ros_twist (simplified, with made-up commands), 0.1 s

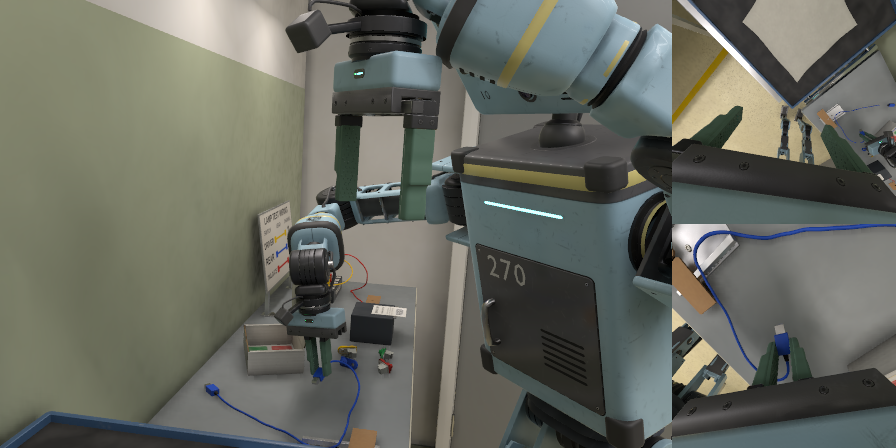R 343 -281 76, -12 9 -99, 60 -79 -14, 17. L 538 234 486, 0 0 -100, 0 -100 0, 110. Base. Camera 792 676 542, -43 -89 -16, -90 43 5

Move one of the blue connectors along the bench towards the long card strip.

right_twist: {linear: {x: -0.066, y: 0.035, z: -0.008}, angular: {x: 0.32, y: -0.13, z: 1.27}}
right_gripper: {position: 0.000}
left_twist: {linear: {x: 0.000, y: 0.000, z: 0.000}, angular: {x: 0.00, y: 0.00, z: 0.00}}
left_gripper: {position: 0.110}
cmd_vel: {linear: {x: 0.000, y: 0.000}, angular: {z: 0.00}}
